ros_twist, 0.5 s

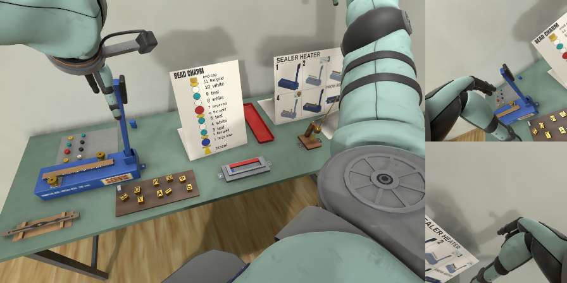R 465 -782 502, -15 -47 -87, 82 -55 16, 60, tips 13 -10 103, 13 87 104, 5 37 63. L 435 -74 426, 0 0 -100, -100 0 0, 81, tips 13 10 103, 18 -89 104, 3 -90 105. Base. Camera 80 -50 662, 52 -40 -76, -59 -81 3

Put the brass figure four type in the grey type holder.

right_twist: {linear: {x: 0.010, y: 0.164, z: -0.059}, angular: {x: 0.08, y: -0.02, z: 0.31}}
right_gripper: {position: 0.029}
right_thumb: {thumb_x: 0.000, thumb_y: 0.041, thumb_z: 0.002}
right_index: {index_x: 0.000, index_y: -0.040, index_z: 0.001}
right_middle: {middle_x: 0.000, middle_y: 0.000, middle_z: 0.000}
left_twist: {linear: {x: -0.001, y: 0.000, z: 0.000}, angular: {x: 0.00, y: 0.00, z: 0.00}}
left_gripper: {position: 0.081}
left_thumb: {thumb_x: 0.000, thumb_y: 0.000, thumb_z: 0.000}
left_index: {index_x: 0.000, index_y: 0.000, index_z: 0.000}
left_middle: {middle_x: 0.000, middle_y: 0.000, middle_z: 0.000}
cmd_vel: {linear: {x: 0.000, y: 0.000}, angular: {z: 0.000}}
